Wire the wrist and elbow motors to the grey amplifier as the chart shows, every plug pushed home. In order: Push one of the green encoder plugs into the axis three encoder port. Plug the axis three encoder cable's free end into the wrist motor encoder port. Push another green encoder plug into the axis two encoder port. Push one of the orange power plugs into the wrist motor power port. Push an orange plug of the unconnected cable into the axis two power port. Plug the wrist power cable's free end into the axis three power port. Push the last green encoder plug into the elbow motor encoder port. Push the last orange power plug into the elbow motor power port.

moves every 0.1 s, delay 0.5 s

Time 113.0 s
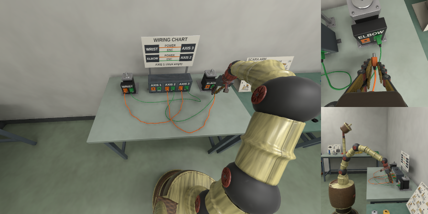C553 R609650405504595531599500487019e572546291

hold
hold
R500498502500499500500
R500498505
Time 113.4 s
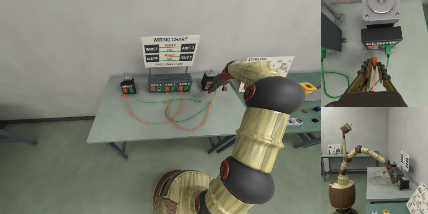C553 R606655413498595532600500505019e574551298

R499498506
R499498506501500500500
R500498505
R500498505
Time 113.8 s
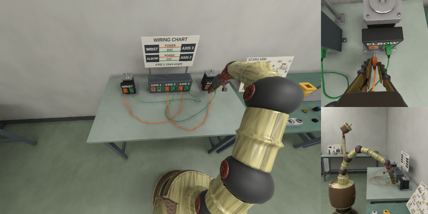C553 R606655413498595532600500505019e574551298

R500500506
R500501506
R500499506
R499497506
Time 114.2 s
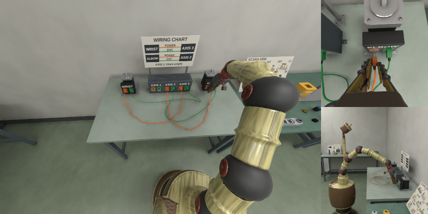C553 R606655416498595532600500506019e574552300

R500497505
hold
hold
Re502501506
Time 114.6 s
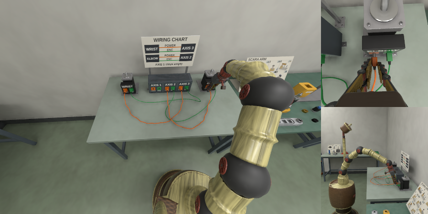C553 R606656419498595533600500506019e575554302

hold
hold
R500498505502500500500
R500499509
